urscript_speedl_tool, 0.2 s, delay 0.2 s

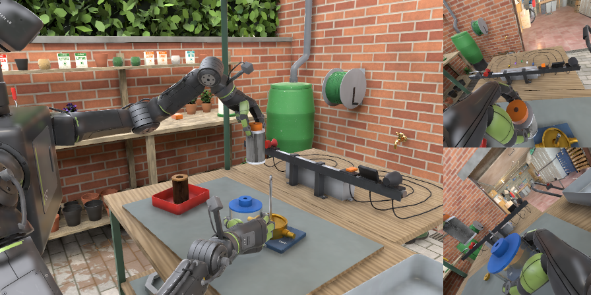R 50 405 798, -9 18 98, 100 0 9, 75, tips 14 2 124, 21 92 125, 4 93 125, -13 94 122, -28 92 108. L 94 222 1004, 30 94 -18, -53 1 -85, 51, tips 15 -12 124, 24 -77 125, 7 -78 125, -11 -42 56, -22 -42 51. Base. Camera 540, -1 26 97, 100 3 0

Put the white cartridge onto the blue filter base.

speedl(in_tool([-0.001, 0.001, -0.004, 0.00, 0.00, 0.00]), a=5) # right
rq_move(94) # right
set_thumb([0.000, 0.000, 0.000]) # right
set_index([0.000, 0.000, 0.000]) # right
set_middle([0.000, 0.000, 0.000]) # right
set_ring([0.000, 0.000, 0.000]) # right
set_little([0.000, 0.000, 0.000]) # right
speedl(in_tool([0.116, 0.070, 0.056, -0.08, -0.02, 0.21]), a=5) # left
rq_move(159) # left
set_thumb([0.004, -0.005, -0.002]) # left
set_index([0.000, 0.000, 0.000]) # left
set_middle([0.000, 0.000, 0.000]) # left
set_ring([0.000, 0.000, 0.000]) # left
set_little([0.000, 0.000, 0.000]) # left
set_base([0.000, 0.000, 0.00])
